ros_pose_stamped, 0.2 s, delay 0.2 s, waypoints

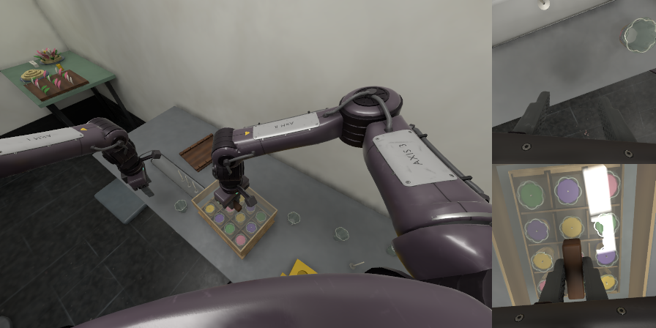R 418 -10 989, 0 0 -100, -61 79 0, 20. L 545 312 969, 0 -1 -100, -95 -31 0, 58. Base. Head -9 52. Camera 132 -9 1575, 61 -10 -79, -15 -99 0
right_pose: {position: {x: 0.4178, y: -0.0099, z: 0.9891}, orientation: {x: -0.325, y: 0.946, z: 0.000, w: 0.000}}
right_gripper: {position: 0.0196}
left_pose: {position: {x: 0.5450, y: 0.3123, z: 0.9688}, orientation: {x: 0.810, y: -0.586, z: 0.000, w: 0.003}}
left_gripper: {position: 0.0576}
base: {forward: 0.0000, left: 0.0000, turn_left: 0.000}
head: {pan: -0.153, tilt: 0.901}

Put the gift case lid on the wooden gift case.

right_pose: {position: {x: 0.4175, y: -0.0119, z: 0.9831}, orientation: {x: -0.326, y: 0.946, z: 0.000, w: 0.000}}
right_gripper: {position: 0.0083}
left_pose: {position: {x: 0.5451, y: 0.3113, z: 0.9688}, orientation: {x: 0.810, y: -0.586, z: 0.002, w: -0.003}}
base: {forward: -0.0002, left: 0.0000, turn_left: -0.001}
head: {pan: -0.151, tilt: 0.900}
